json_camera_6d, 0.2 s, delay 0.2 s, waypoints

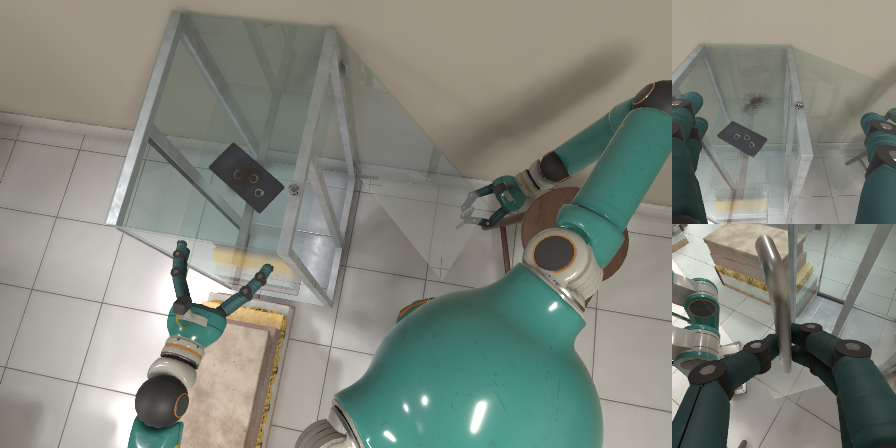R 325 -19 1272, -73 47 49, -37 -88 29, 0, tips 0 -8 144, 12 2 144, -12 11 146. L -188 63 858, 25 -80 54, 97 22 -13, 126, tips 0 75 145, 12 -74 147, -12 -74 147. Camera 1292, -9 -27 -96
{"right": {"position": [0.325, -0.019, 1.272], "rotation": [-0.569, -0.033, -0.822, -0.371, -0.881, 0.293], "gripper": 0.000, "thumb": [0.000, -0.008, 0.144], "index": [0.012, 0.002, 0.144], "middle": [-0.012, 0.011, 0.146]}, "left": {"position": [-0.188, 0.063, 0.858], "rotation": [0.011, -0.556, -0.831, 0.967, 0.216, -0.132], "gripper": 0.126, "thumb": [0.000, 0.075, 0.145], "index": [0.012, -0.074, 0.147], "middle": [-0.012, -0.074, 0.147]}}

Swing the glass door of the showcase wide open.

{"right": {"position": [0.396, -0.090, 1.287], "rotation": [-0.586, -0.087, -0.806, -0.278, -0.912, 0.300], "gripper": 0.000, "thumb": [0.000, 0.011, 0.134], "index": [0.012, -0.005, 0.140], "middle": [-0.012, -0.009, 0.137]}, "left": {"position": [-0.188, 0.063, 0.859], "rotation": [0.012, -0.557, -0.831, 0.968, 0.216, -0.131], "gripper": 0.126, "thumb": [0.000, 0.075, 0.145], "index": [0.012, -0.074, 0.147], "middle": [-0.012, -0.074, 0.147]}}
